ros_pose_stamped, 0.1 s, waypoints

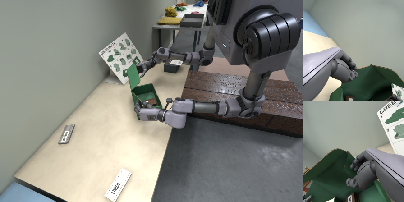R 497 -151 181, 16 96 -25, 99 -16 0, 31, tips 15 23 124, 22 68 125, 5 70 125, -13 70 121, -33 71 109. L 460 98 182, 48 -87 -11, -87 -48 -2, 0, tips 15 -40 124, 21 -53 125, 5 -53 125, -11 -50 121, -28 -49 109. Base. Camera 335 651 714, 8 -72 -68, -100 -4 -7
right_pose: {position: {x: 0.4975, y: -0.1505, z: 0.1809}, orientation: {x: -0.603, y: -0.511, z: -0.468, w: 0.397}}
right_gripper: {position: 0.0309}
right_thumb: {thumb_x: 0.0153, thumb_y: 0.0232, thumb_z: 0.1241}
right_index: {index_x: 0.0224, index_y: 0.0681, index_z: 0.1249}
right_middle: {middle_x: 0.0050, middle_y: 0.0702, middle_z: 0.1254}
right_ring: {ring_x: -0.0128, ring_y: 0.0700, ring_z: 0.1213}
right_little: {little_x: -0.0331, little_y: 0.0709, little_z: 0.1094}
left_pose: {position: {x: 0.4602, y: 0.0977, z: 0.1822}, orientation: {x: 0.639, y: -0.386, z: 0.578, w: 0.330}}
left_gripper: {position: 0.0000}
left_thumb: {thumb_x: 0.0148, thumb_y: -0.0403, thumb_z: 0.1241}
left_index: {index_x: 0.0210, index_y: -0.0531, index_z: 0.1250}
left_middle: {middle_x: 0.0050, middle_y: -0.0527, middle_z: 0.1250}
left_ring: {ring_x: -0.0110, ring_y: -0.0501, ring_z: 0.1211}
left_little: {little_x: -0.0285, little_y: -0.0489, little_z: 0.1091}
base: {forward: 0.0000, left: 0.0000, turn_left: 0.000}

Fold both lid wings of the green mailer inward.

right_pose: {position: {x: 0.4934, y: -0.1487, z: 0.1809}, orientation: {x: -0.608, y: -0.504, z: -0.472, w: 0.391}}
right_gripper: {position: 0.0317}
right_thumb: {thumb_x: 0.0152, thumb_y: 0.0234, thumb_z: 0.1241}
right_index: {index_x: 0.0224, index_y: 0.0696, index_z: 0.1257}
right_middle: {middle_x: 0.0050, middle_y: 0.0705, middle_z: 0.1255}
right_ring: {ring_x: -0.0129, ring_y: 0.0700, ring_z: 0.1213}
right_little: {little_x: -0.0328, little_y: 0.0710, little_z: 0.1094}
left_pose: {position: {x: 0.4661, y: 0.1019, z: 0.1822}, orientation: {x: 0.641, y: -0.377, z: 0.576, w: 0.340}}
left_gripper: {position: 0.0009}
left_thumb: {thumb_x: 0.0196, thumb_y: -0.0769, thumb_z: 0.1039}
left_index: {index_x: 0.0190, index_y: -0.0333, index_z: 0.1150}
left_middle: {middle_x: 0.0050, middle_y: -0.0406, middle_z: 0.1185}
left_ring: {ring_x: -0.0104, ring_y: -0.0457, ring_z: 0.1197}
left_little: {little_x: -0.0291, little_y: -0.0495, little_z: 0.1090}
base: {forward: 0.0003, left: 0.0000, turn_left: 0.001}
